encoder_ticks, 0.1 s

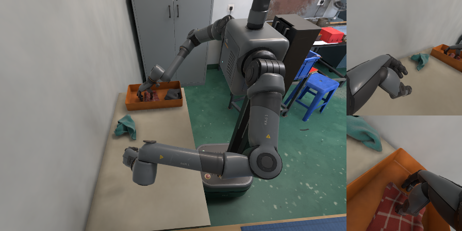R joints 36 59 -69 100 22 -47 71, 586 -215 21, -1 -1 -100, 100 5 -1, 51, tips 17 12 124, 27 79 125, 6 80 125, -16 80 121. L joints 8 60 -9 96 101 -59 -1, 543 308 139, -20 -61 -76, -96 28 2, 33, tips 17 -22 124, 26 -71 125, 6 -71 125, -15 -72 121. Torso joints 713. Base. Camera 376 719 780, 2 -70 -71, -100 2 -4
2459,2720,1259,3189,2294,1515,2852,51,17,12,124,27,79,125,6,80,125,-16,80,121,2144,2731,1947,3139,3201,1375,2040,33,17,-22,124,26,-71,125,6,-71,125,-15,-72,121,713,0,0,2048

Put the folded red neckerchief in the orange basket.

2456,2717,1259,3183,2287,1519,2854,46,18,17,124,26,80,125,6,80,125,-16,80,121,2146,2731,1946,3137,3201,1374,2041,33,17,-21,124,26,-72,125,6,-71,125,-15,-72,121,712,0,0,2048
